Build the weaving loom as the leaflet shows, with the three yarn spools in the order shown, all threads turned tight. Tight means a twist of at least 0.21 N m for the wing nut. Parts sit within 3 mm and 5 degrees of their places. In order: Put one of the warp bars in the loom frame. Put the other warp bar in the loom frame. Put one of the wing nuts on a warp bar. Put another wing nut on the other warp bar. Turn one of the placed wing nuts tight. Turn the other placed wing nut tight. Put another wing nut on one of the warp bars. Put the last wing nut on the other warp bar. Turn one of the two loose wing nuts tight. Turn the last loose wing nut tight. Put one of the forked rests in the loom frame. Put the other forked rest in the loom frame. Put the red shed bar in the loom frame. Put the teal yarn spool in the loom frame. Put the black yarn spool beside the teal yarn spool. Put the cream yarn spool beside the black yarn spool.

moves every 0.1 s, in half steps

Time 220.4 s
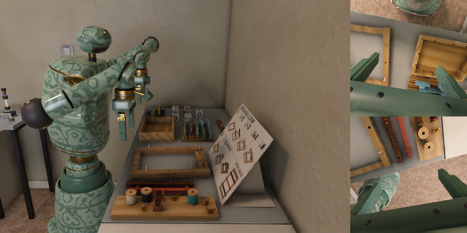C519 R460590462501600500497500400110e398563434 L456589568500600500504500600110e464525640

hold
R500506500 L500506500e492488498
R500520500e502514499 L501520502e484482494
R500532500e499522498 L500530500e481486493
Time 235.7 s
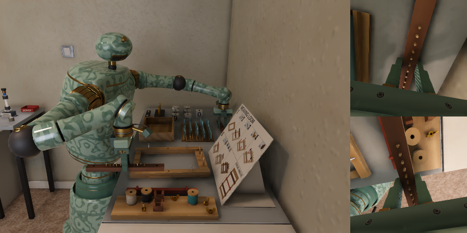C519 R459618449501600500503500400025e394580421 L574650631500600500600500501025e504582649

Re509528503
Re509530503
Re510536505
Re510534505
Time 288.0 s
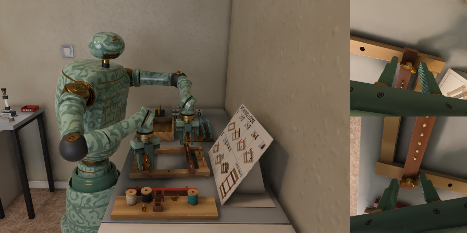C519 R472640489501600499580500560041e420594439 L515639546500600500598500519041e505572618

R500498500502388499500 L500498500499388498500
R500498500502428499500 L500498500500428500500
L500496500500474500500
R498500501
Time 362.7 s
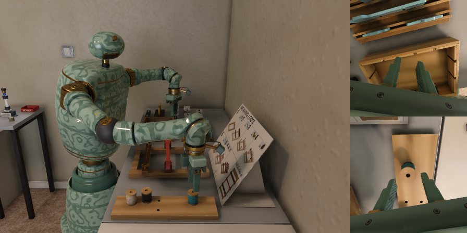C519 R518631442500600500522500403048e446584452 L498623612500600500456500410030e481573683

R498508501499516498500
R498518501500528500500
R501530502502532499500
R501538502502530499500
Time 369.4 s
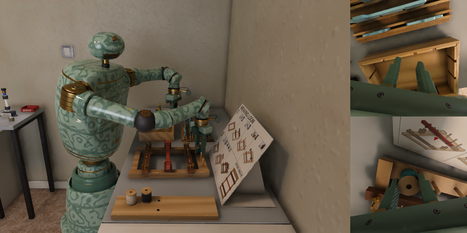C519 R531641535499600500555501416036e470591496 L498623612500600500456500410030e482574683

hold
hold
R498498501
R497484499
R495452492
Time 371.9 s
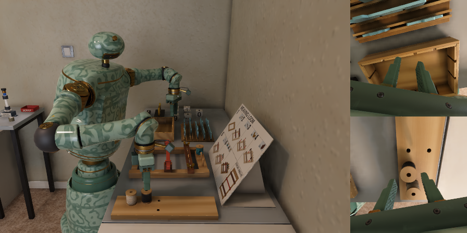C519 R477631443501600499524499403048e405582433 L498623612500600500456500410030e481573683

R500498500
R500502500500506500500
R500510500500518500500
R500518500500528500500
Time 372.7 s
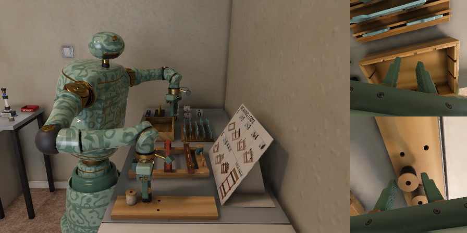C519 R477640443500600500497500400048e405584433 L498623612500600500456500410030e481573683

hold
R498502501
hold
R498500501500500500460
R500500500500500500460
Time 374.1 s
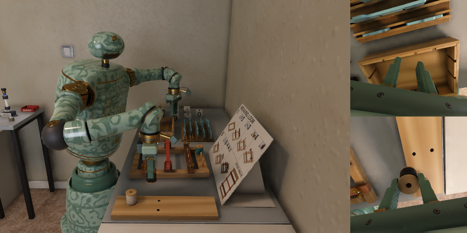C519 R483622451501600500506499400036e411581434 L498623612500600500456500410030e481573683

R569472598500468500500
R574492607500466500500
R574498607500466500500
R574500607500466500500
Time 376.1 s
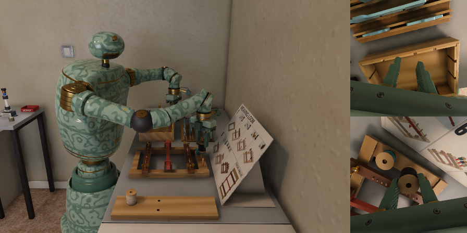C519 R532629520500600500574500433036e469588488 L498623612500600500456500410030e481573683

R497510499
R497510499
R498510501
R500510500
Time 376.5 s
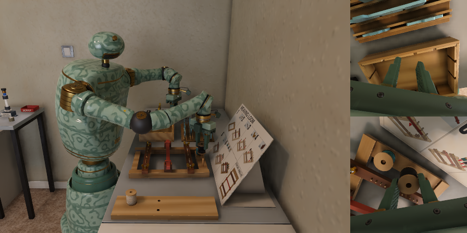C519 R532631520500600500574500433036e468590487 L498623612500600500456500410030e481573683

R500510500
R498510501
R498510501
R499510498
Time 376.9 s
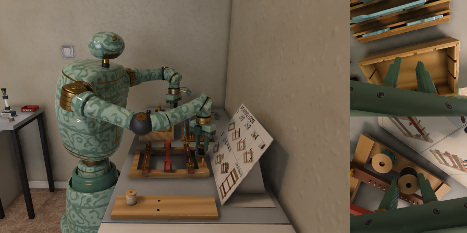C519 R532634520500600500574500433036e468591488 L498623612500600500456500410030e481573683

R499510498
R498510501
R498510501
R500510500
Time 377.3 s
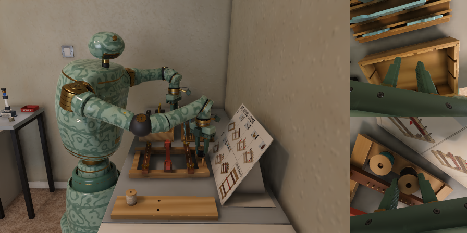C519 R532637520500600500574500433036e467592488 L498623612500600500456500410030e481573683

R499510498
R498510501
R500512500
R500512500
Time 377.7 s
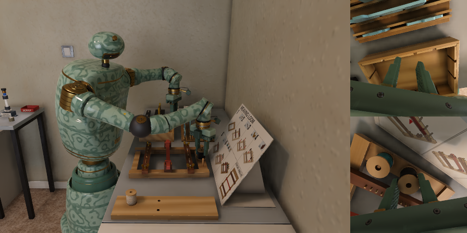C519 R532639520500600500574500433036e467594488 L498623612500600500456500410030e481573683

R498510501
R498510501
R499508498
hold
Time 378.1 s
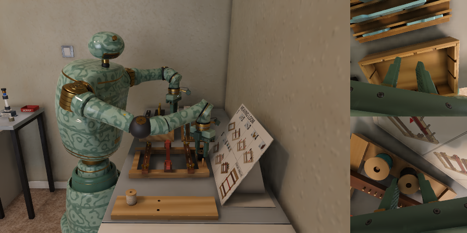C519 R532641520500600500574500433036e467595489 L498623612500600500456500410030e481573683

hold
hold
R500500500
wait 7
R500500500500500500512
hold
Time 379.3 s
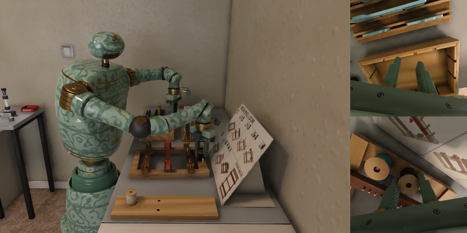C519 R532641520500600500574500432041e467595489 L498623612500600500456500410030e481573683

hold
R498498501
R497490499
R493462493
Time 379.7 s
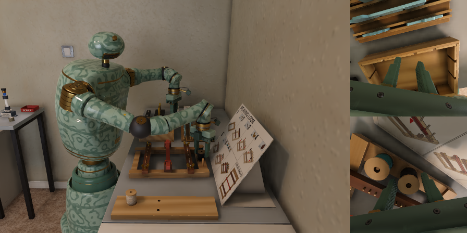C519 R532641520500600500574500433048e467594489 L498623612500600500456500410030e481573683

R482436480500504500500
R458434451500510500500
R431450421500516500500
R417474402501520502500
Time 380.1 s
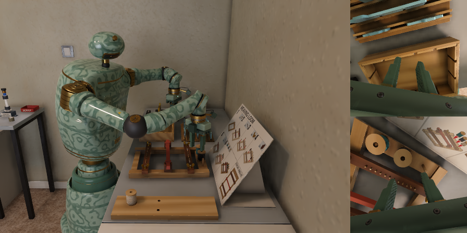C519 R524628510501600500569499428048e462590474 L498623612500600499456500410030e481573683

R412490398501522502500
R410500399499522503500
R410500399499522503500e410498410
R410500399501522504500e404498419
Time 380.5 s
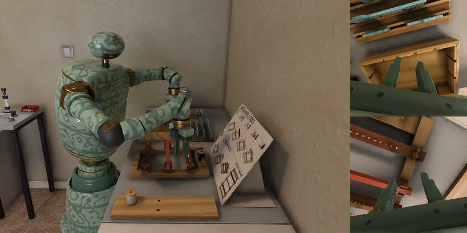C519 R506627489502600500557499418048e445589452 L498623612500600499456500410030e481573683

R410500396501522502500e397494426
R412502398501524502500e391488435
R412500398499524503500e388484446
R410500399499522503500
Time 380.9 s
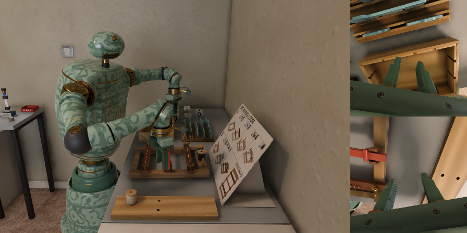C519 R487627467501600500542500409048e422587438 L498623612500600499456500410030e481573683

R412500398501522502500
R415502400501522502500
R422506410498520501500
R442516433498514501500
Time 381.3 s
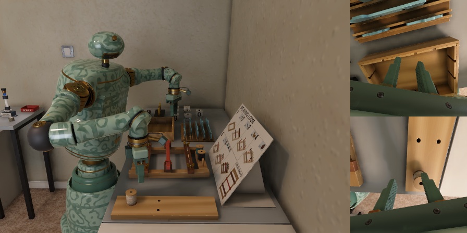C519 R469628446501600500528500404048e398580432 L498623612500600500456500410030e481573683

R462522456500510500500
R481516479
hold
hold
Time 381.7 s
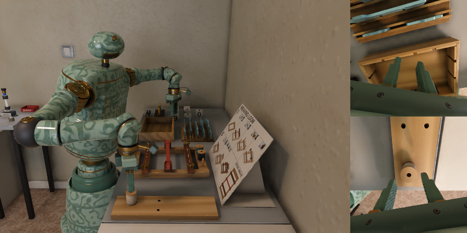C519 R464631440501600500524500403048e392578432 L498623612500600500456500410030e481573683

R500498500
hold
R500500500500504500500
R500508500498516501500
R500518500498528501500
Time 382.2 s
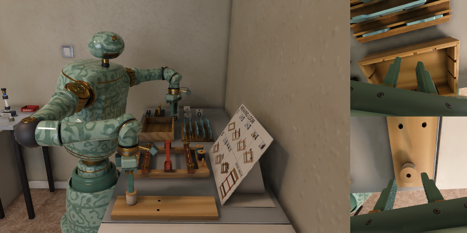C519 R464631440500600500519499402048e392578432 L498623612500600500456500410030e481573683

R500530500500534500500
R500536500500532500500
R500538500500520500500
R500532500
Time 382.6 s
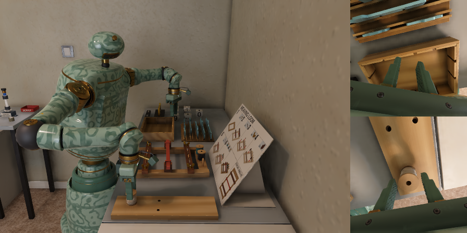C519 R464640440500600500497500400048e392580432 L498623612500600500456500410030e481573683

R498520501
hold
hold
R499498498500500500460
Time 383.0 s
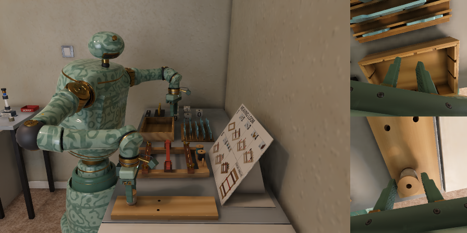C519 R464641440500600499498499400048e392580432 L498623612500600500456500410030e481573683

R499500498500500500460
R498500501500500500460
R498500501500500500490
R500500500500500500490
R500500500500500500490
hold
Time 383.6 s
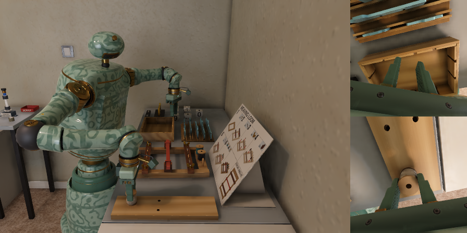C519 R464641440500600499497499400033e392580432 L498623612500600500456500410030e481573683

hold
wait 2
R500462500
R502426503500498500500
R521408522500492500500
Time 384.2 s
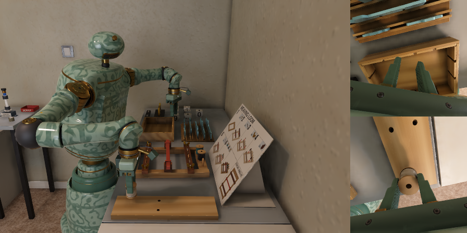C519 R465634440500600499498499400033e392579432 L498623612500600500456500410030e481573683

R547412546500484500500
R571440568500474500500
R588472583500468500500
R593492592500466500500
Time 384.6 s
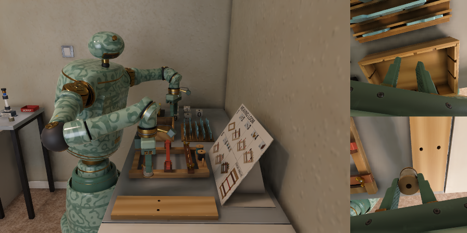C519 R481621456500600500518500402033e410582434 L498623612500600500456500410030e481573683

R593496592500466500500
R595498593500464500500
R595500591499466498500
R596500592501466497500
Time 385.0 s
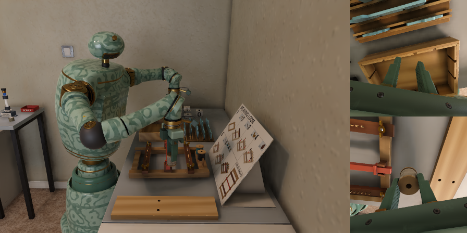C519 R501621475499600500542500409033e435585444 L498623612500600500456500410030e481573683

R593500592501466497500e600514580
R593498592501466497500e595514591
R594500589501466497500e590510601
R593508587501466497500e579510611
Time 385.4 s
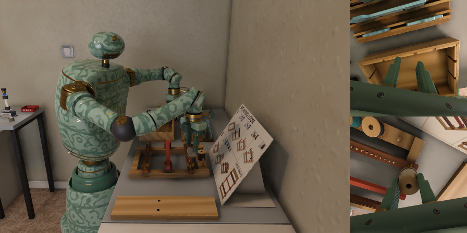C519 R522621495499600500564501423033e456587463 L498623612500600500456500410030e482573683

R585518583501470497500
R557532558499478498500
R534542533499488498500
R514530510501496497500
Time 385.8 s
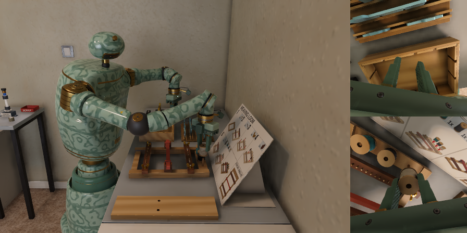C519 R532628506498600500574501433033e466589482 L498623612500600500456500410030e481573683

R503512501501498497500
hold
hold
hold
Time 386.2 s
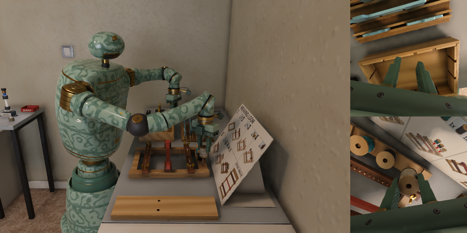C519 R533628506500600500574500433033e466590482 L498623612500600500456500410030e481573683

R497504499
R494508499
R497510499
R497510499
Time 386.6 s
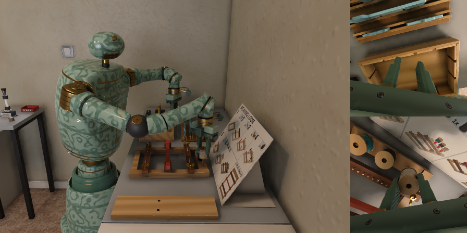C519 R532630505500600500574500433033e466591482 L498623612500600500456500410030e481573683

R498510501
R498510501
R500510500
R500510500
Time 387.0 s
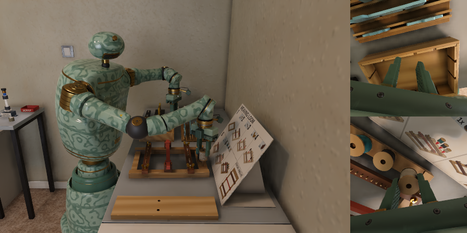C519 R532632505500600500574500433033e465593482 L498623612500600500456500410030e481573683

R500510500
R498510501
R498510501
R499510498
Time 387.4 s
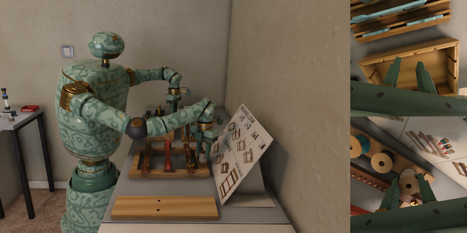C519 R532635505500600500574500433033e465594483 L498623612500600500456500410030e481573683

R499510498
R498510501
R498510501
R500510500
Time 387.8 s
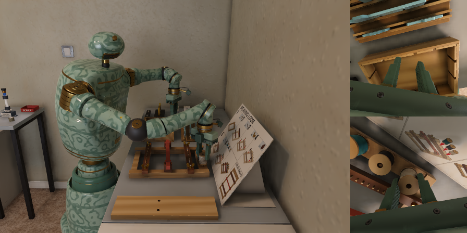C519 R532638505500600500574500433033e465595483 L498623612500600500456500410030e481573683

R500510500
R498510501502500499500
R498510501
R499510498
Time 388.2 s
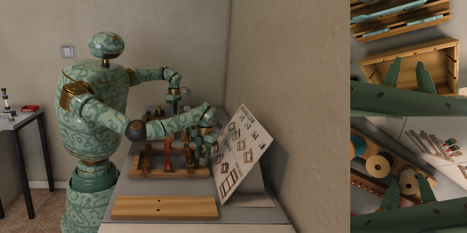C519 R532640505500600501574500433033e464597483 L498623612500600500456500410030e481573683

R499510498
R498506501
R498502501
hold
hold
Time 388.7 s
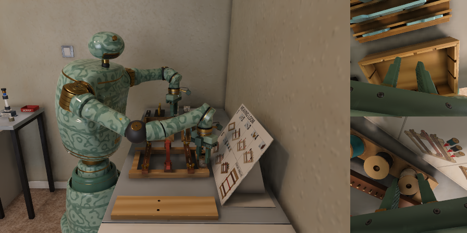C519 R532641505500600500574500433033e464597483 L498623612500600500456500410030e481573683

R500502500500500500513
hold
hold
hold
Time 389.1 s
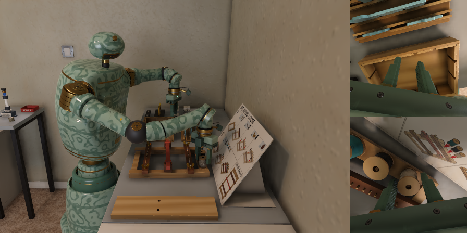C519 R532642505500600500574500433046e464598483 L498623612500600500456500410030e481573683

R496480498
R493448493500502500500
R478430474500506500500
R454432444500510500500
